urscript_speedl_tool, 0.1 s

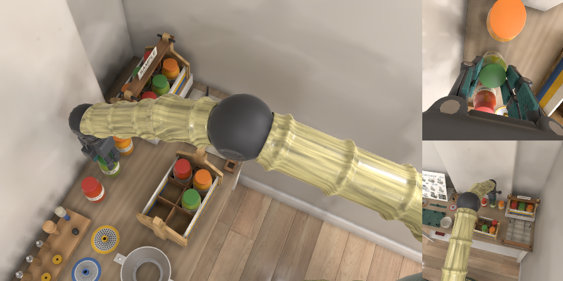R -278 1118 478, 0 100 0, 88 0 -48, 45. Camera 2003, 3 90 43, 100 -4 0

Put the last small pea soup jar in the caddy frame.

speedl(in_tool([0.004, 0.062, -0.130, 0.00, 0.00, 0.00]), a=5)
rq_move(175)
